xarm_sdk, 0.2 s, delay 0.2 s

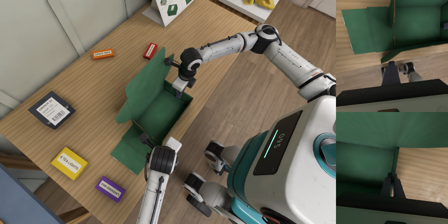R 496 -108 40, 1 0 -100, 4 -100 0, 9. L 369 166 64, 2 -22 -98, 5 -97 22, 0. Base. Camera 354 276 743, 17 -36 -92, -79 -60 9
right.set_servo_cartesian([495.8, -108.2, 40.1, 180.0, -0.4, 2.5])
right.set_gripper_position(58)
left.set_servo_cartesian([369.0, 166.5, 64.2, 167.4, -0.7, 2.9])
left.set_gripper_position(0)
base.move(0.0, 0.0, 0.0)

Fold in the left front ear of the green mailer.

right.set_servo_cartesian([496.0, -108.3, 39.5, 179.8, -0.5, 2.6])
right.set_gripper_position(0)
left.set_servo_cartesian([402.7, 189.4, 37.8, 167.9, -0.2, 2.8])
left.set_gripper_position(3)
